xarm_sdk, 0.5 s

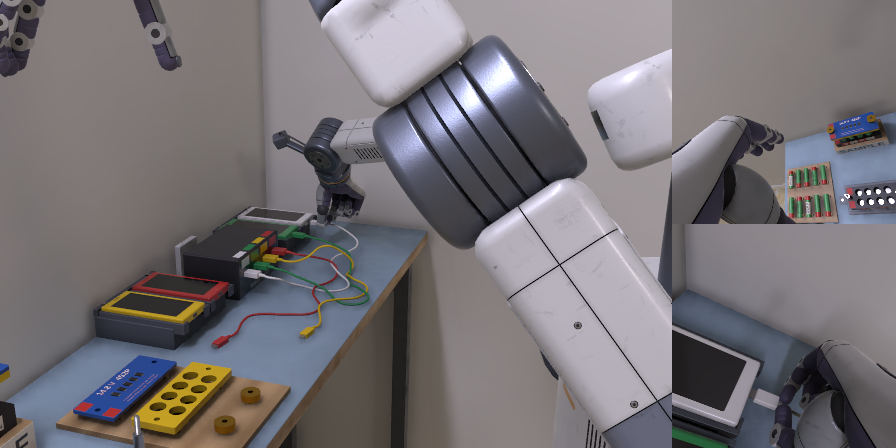R 329 -893 832, 19 -9 -98, -46 -89 -1, 0, tips 17 37 106, 19 52 107, 6 44 66, -10 42 59, -22 40 54. L 529 -50 1260, 0 0 -100, -100 0 0, 96, tips 15 12 123, 21 -106 124, 4 -106 125, -13 -107 122, -28 -104 102. Base. Camera 364 593 1337, -3 -95 -32, -100 4 0
right.set_servo_cartesian([329.1, -893.0, 832.0, -179.7, -12.1, -27.2])
right.set_gripper_position(0)
right.move_thumb(17.1, 36.6, 106.0)
right.move_index(19.1, 52.1, 107.3)
right.move_middle(6.3, 44.4, 66.2)
right.move_ring(-10.3, 41.7, 59.3)
right.move_little(-21.7, 40.3, 53.7)
left.set_servo_cartesian([528.6, -49.8, 1259.8, -180.0, 0.0, -89.9])
left.set_gripper_position(850)
left.move_thumb(15.1, 12.0, 123.1)
left.move_index(21.1, -105.7, 124.2)
left.move_middle(4.0, -106.2, 125.3)
left.move_ring(-12.5, -106.9, 121.5)
left.move_little(-28.1, -104.4, 102.2)
base.move(0.0, 0.0, 0.0)

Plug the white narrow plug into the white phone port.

right.set_servo_cartesian([333.1, -893.2, 832.0, -179.6, -12.2, -27.1])
right.move_thumb(17.8, 43.0, 103.1)
right.move_index(20.1, 48.2, 105.4)
right.move_middle(6.3, 44.4, 64.2)
right.move_ring(-10.3, 42.7, 57.2)
right.move_little(-21.7, 41.3, 51.6)
left.set_servo_cartesian([528.8, -49.9, 1259.6, -180.0, 0.0, -89.9])
